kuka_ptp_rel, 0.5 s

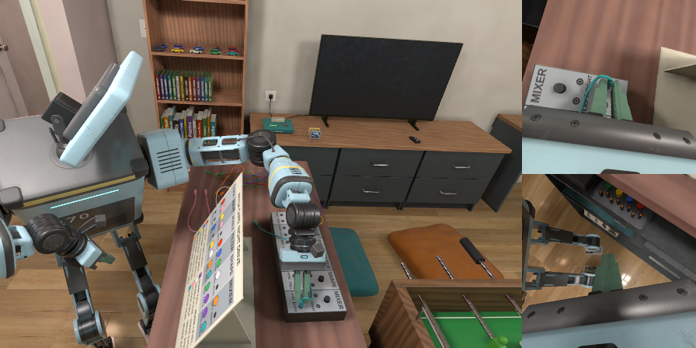R joints 139 30 -102 137 -78 45 -5, 284 9 61, -16 50 -85, 95 31 0, 0. L joints -37 120 62 82 112 -46 -17, 662 394 74, 53 -31 -79, -50 -86 0, 8. Torso joints 344. Base. Camera 1005 -9 781, -68 48 -55, 54 84 7

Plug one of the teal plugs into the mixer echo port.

R: GRIP(0.3)
L: PTP_REL {A1 -0.32, A2 -0.12, A3 0.02, A4 0.13, A5 -0.07, A6 0.51, A7 -0.53}
L: GRIP(0.0)
